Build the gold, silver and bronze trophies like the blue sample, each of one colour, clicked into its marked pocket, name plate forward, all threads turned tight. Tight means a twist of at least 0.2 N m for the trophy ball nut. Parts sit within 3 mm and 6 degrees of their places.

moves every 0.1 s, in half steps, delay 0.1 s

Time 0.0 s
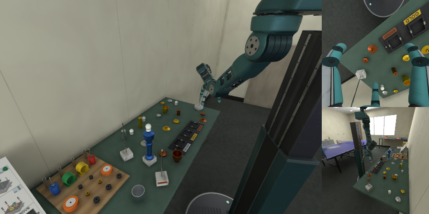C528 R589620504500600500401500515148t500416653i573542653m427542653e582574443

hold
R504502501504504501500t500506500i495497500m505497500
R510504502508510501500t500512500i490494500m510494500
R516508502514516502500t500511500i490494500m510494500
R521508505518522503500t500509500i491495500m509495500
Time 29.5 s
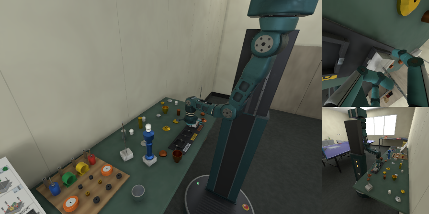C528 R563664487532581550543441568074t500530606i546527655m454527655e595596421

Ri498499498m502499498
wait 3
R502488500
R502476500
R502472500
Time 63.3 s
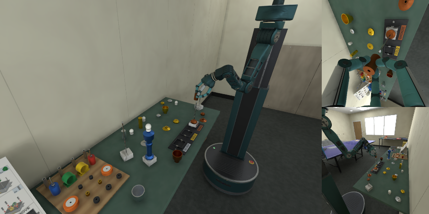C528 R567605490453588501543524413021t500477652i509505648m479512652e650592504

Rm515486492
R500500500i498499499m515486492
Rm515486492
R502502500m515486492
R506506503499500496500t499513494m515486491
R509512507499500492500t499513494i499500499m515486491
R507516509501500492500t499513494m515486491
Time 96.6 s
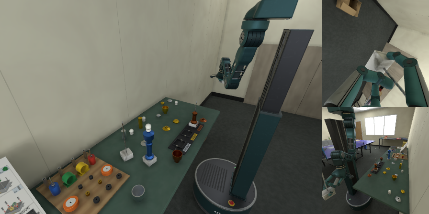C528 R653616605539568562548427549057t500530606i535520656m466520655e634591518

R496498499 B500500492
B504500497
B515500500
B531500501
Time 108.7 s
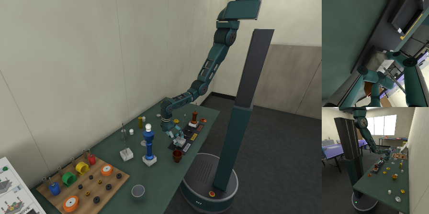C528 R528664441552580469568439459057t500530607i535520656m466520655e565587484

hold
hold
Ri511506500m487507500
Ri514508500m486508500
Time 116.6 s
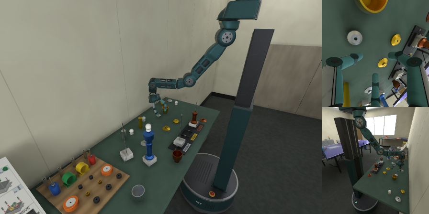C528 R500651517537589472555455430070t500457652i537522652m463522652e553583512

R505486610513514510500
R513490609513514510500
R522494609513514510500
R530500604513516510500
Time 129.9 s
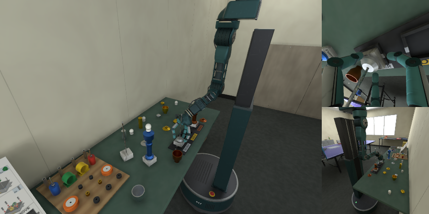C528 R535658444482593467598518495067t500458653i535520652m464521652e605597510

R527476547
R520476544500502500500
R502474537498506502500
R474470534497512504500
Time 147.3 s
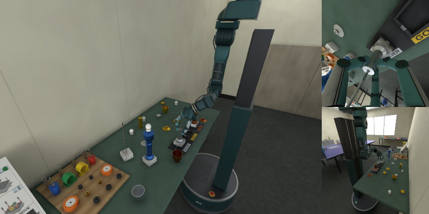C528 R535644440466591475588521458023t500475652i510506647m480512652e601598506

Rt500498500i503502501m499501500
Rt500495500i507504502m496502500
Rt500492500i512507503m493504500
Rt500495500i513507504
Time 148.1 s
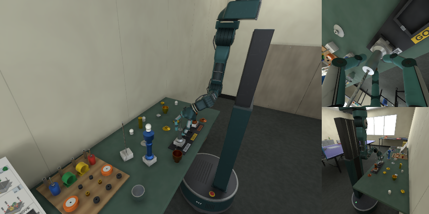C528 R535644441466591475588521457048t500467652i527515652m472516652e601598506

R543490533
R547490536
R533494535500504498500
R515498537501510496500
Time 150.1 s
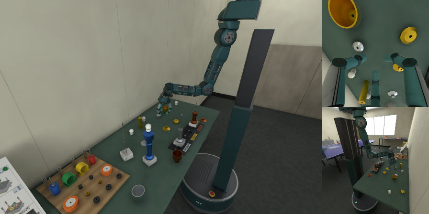C528 R505652516492600500528502404049t500467652i528516652m471516652e582596503

R462510561500524490500
R475512541501518494500
R489518519501510496500
R497522506
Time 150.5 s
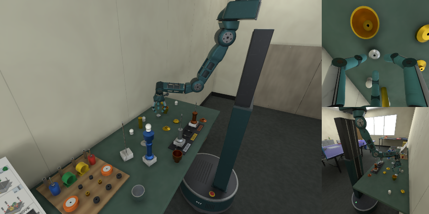C528 R497655528500600500512500401049t500467652i528516652m471516652e566591506

R500518498
R498510500
R498504500
R500502500
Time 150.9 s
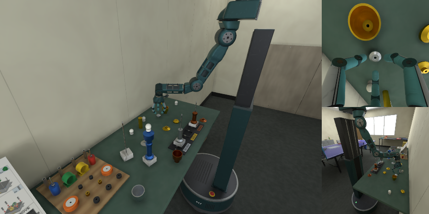C528 R497658528500600500511500401049t500467652i528516652m471516652e564590507

hold
hold
hold
R500512500
R500526500
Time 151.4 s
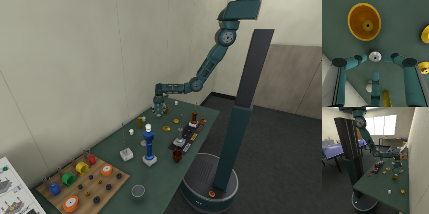C528 R497658528500600500511500401049t500467652i528516652m471516652e564590507

R500534500
R500534500
R500530500
R502524500
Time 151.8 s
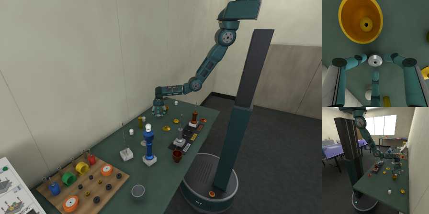C528 R497665528500600500511500401049t500467652i528516652m471516652e563589507

R500512500
hold
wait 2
Rt500505500i496498500m504498500
Rt500511500i491495500m509495500
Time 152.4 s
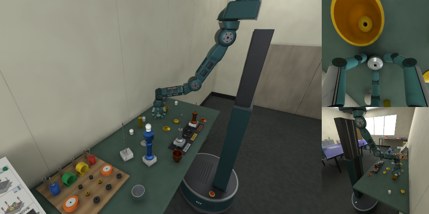C528 R497667528500600500511500401049t500467652i528516652m471516652e562589507

Rt500511500m510494500
Rt500503499i495497499m505497499
Rt500507496i490494495m511494495
Rt500513494i483490491m517490491
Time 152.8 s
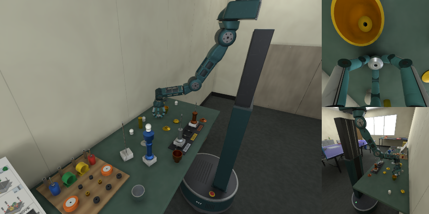C528 R497667528500600500511500401034t500475653i522513652m478513653e562589507

Rt500514494i483490491m518490491
hold
R500494498i484491492
R501482496500496500500
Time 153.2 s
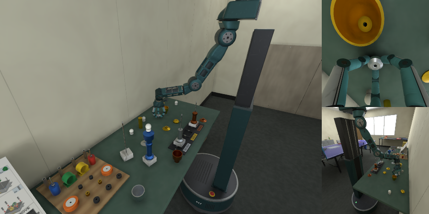C528 R497667528500600500511500401031t500476651i520512651m479512652e562589507

R502472488500490500500
R506466475500484498500
R509460457501476496500
R509452439501468494500
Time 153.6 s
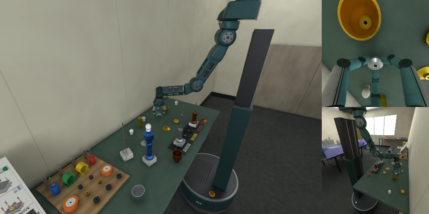C528 R498661524501600500520500402031t500476651i520512651m479512652e567591505

R513448429501464494500
R516448426499462496500
R516446424499462496500
R518446424499462496500
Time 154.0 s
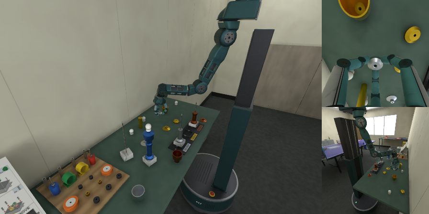C528 R500652511503600501541500409031t500476651i520512651m479512652e571593502

R518444424496464497500
R520446426496464497500
R520444426498462498500
R522444426498462498500
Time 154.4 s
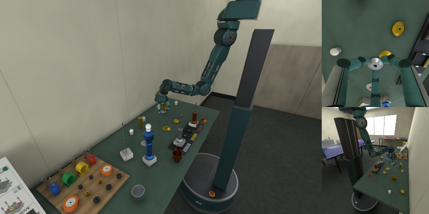C528 R504640495505600502564498423031t500476651i520512651m479512652e576594498

R523444429496462497500
R525444431496464497500m517489491
R525444431496464499500
R525444433496462499500
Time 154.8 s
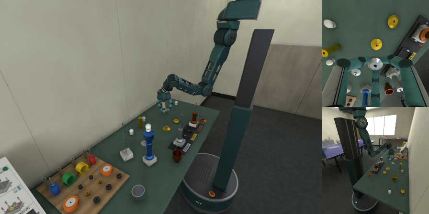C528 R509628480506600502583496444031t500476651i520512651m479512652e577594494

R527444433496462499500
R527442433496464499500m517489491
R528444436496464499500m517489491
R530444438498462502500m517489491
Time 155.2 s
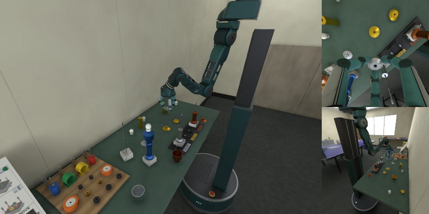C528 R515616466505600501595496468031t500476651i520512651m479512652e576593490

R532446438498462502500m517489491
R534448438496464501500m517488491
R535456441496464501500m517488491
R541466444498462502500m517488491
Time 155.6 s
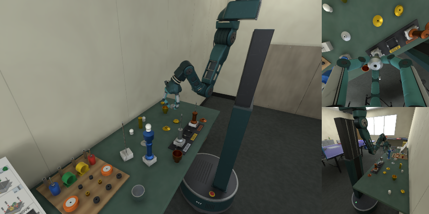C528 R522604451503600500600497498031t500476651i520512651m479512652e575591482

R545476446498462502500m517488491
R546484448498464502500m517488491
R539494457500468502500i485490493m517488491
R531506468500472502500i485490493m517488491
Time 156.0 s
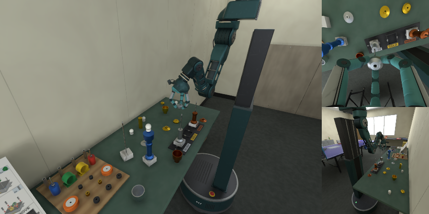C528 R530599441501600500598499522031t500476651i520512651m479512652e577590478

R519514481500480502500i485490493m517488491
R509520491i485490492m517488491
R502518498498498500500i485490492m517488491
R502512500i485490492m517488491
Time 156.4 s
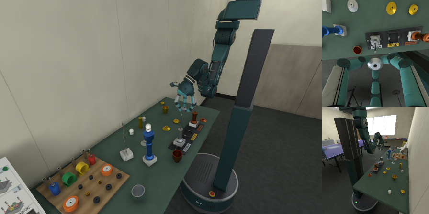C528 R535602437500600500593500536031t500476651i520512651m479512652e580591479

Ri485490492m517488491
Ri485490492m517488491
Ri485490492m517488491
Ri485490492m517488491
Ri485490492m517488491
Ri485490492m517488491
R500500500i485490492m516487491
R495504503i485490492m516487491
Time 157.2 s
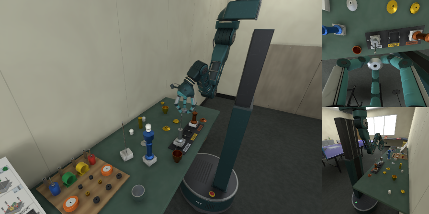C528 R535603437500600500593500536031t500476651i520512651m479512652e581592480

R484514512i485490492m516487490
R481520515i485490492m516487490
R488522510i485490492m516487491
R497520504i485489492m516487491
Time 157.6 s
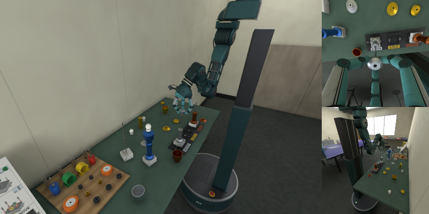C528 R532606439500600500593500536031t500476651i520512651m479512651e581592482

R500522500i485489492m516487491
R500528498500498502500i485489492m516487491
R500540500i485489492m516487491
R502556502500500500500i485489492m516487491
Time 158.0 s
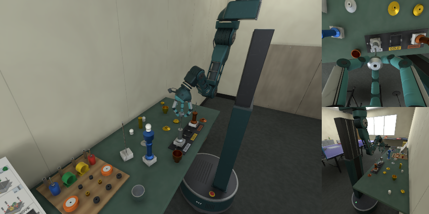C528 R532612439499600500593501537031t500476651i520512651m479512651e583594485

R500570502i485489492m516487491
R500578500i485489492m516487491
R500576500i485489492m516487491
R500564500i485489492m516487491
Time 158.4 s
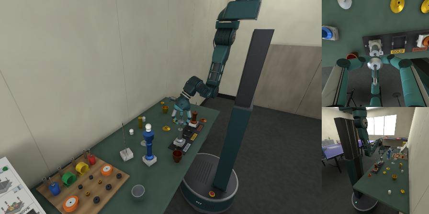C528 R532628439500600500593500537031t500476651i520512651m479512651e589596491

R500546500i485489492m516487491
R502526500i485489492m516487491
Ri485489492m516487491
R500502500i485489492m516487491
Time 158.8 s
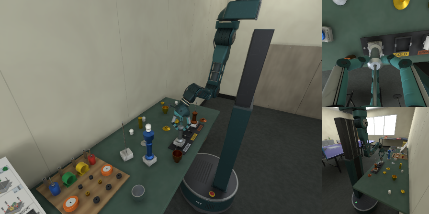C528 R532635439500600500593500537031t500476651i520512651m479512651e590596493

Ri485489492m516487491
Ri485489492m515487491
Rt500506498i492494497m508493497
Rt500499500i499500500m501500500
Ri501500500m499500500
Rt500499500i501501500m499501500
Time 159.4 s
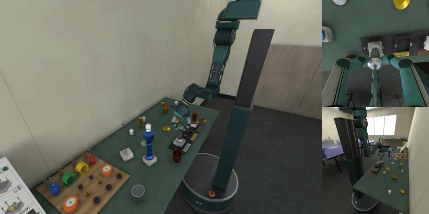C528 R532635439500600500593500537034t500474652i521512652m477513652e590597493

Rt500498500i502501500m499501500
R500500500t500498500i502501500m498501500
Rt500491500i508505500m493504500
Rt500486500i513507500m488507500
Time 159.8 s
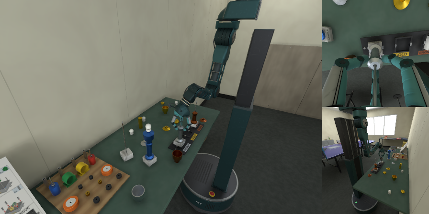C528 R532635439500600500593500537039t500472652i523513652m476514652e590597493

Rt500482500i516509500m484509500
Rt500482500i517510500m483510500
Rt500486500i513508500m487507500
hold
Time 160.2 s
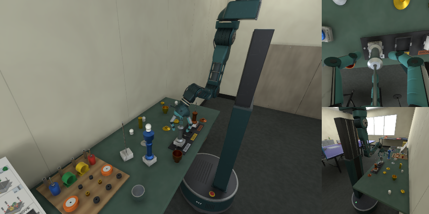C528 R532635439500600500593500537080t500451652i541524652m458524652e590597493

hold
hold
R500490500
R500470500
R500444500
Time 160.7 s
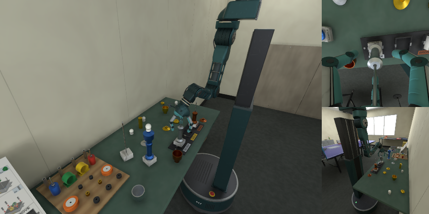C528 R532634439500600500593500537092t500446652i547527652m453527652e590596493

R500424500
R500414500
R498410500
R500418500
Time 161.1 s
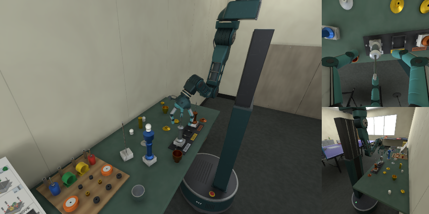C528 R532620439499600499593501537092t500446652i547527652m453527652e587595489

R500436500
R494452501502502498500
R483460505500506498500
R464462511500512500500
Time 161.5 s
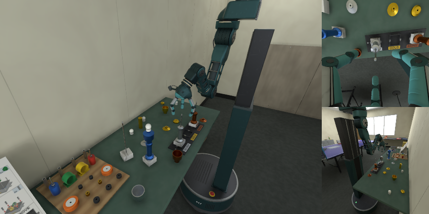C528 R532606439500600500593500536092t500446652i547527652m453527652e581592482

R443458517500516500500
R430454522500518500500
R425454525500518500500
R434462522502516500500
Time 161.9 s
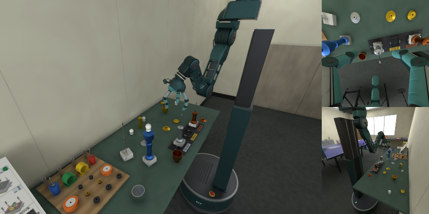C528 R522597442500600499597500526092t500446652i547527652m453527652e571588477

R451470517502512500500
R472482510
R489492504500502502500
R498498502
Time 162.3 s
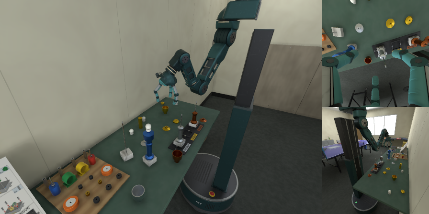C528 R511590446500600500598500518092t500446652i547527652m453527652e562583475

hold
hold
B496500500
B485500500
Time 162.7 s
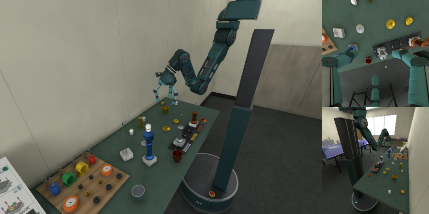C528 R510590446499600500598501518092t500446652i547527652m453527652e562583475

B469500500
B455500500
B446500500
B442500500
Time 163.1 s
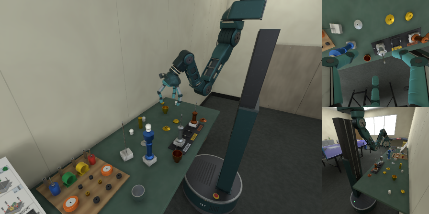C528 R518591441500600499598500518092t500446652i547527652m453527652e571583469

B445500500
B454500500
B468500500
B485500500
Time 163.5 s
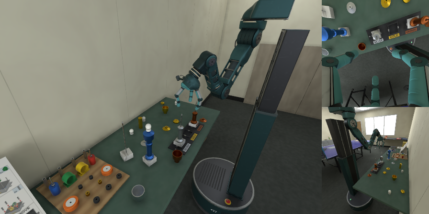C528 R541590428499600500598501518092t500446652i547527652m453527652e591583458

B497500502
B501500508
B501500516
B500500524
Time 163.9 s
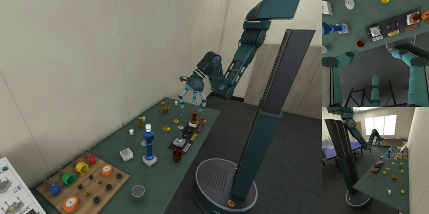C528 R543590426499600500598501518092t500446652i547527652m453527652e594583456

R507498493 B500500531
B500500538
B500500544
B500500550
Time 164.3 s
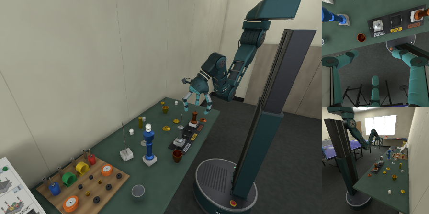C528 R549590415499600500596501528092t500446652i547527652m453527652e597583449

B500500555
B500500561
B500500566
B500500571
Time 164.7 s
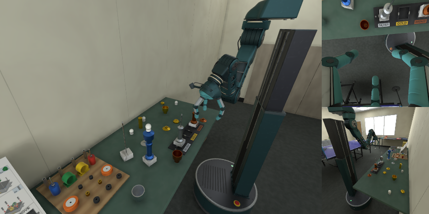C528 R558590402500600500591501541092t500446652i547527652m453527652e601583443

B500500575
R500500500 B500500579
B500500582
B500500584
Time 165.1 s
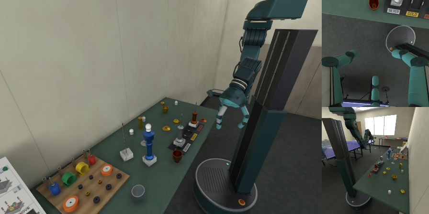C528 R576590384500600500580501560092t500446652i547527652m453527652e609583433

B500500586
B500500588
B500500588
B500500588
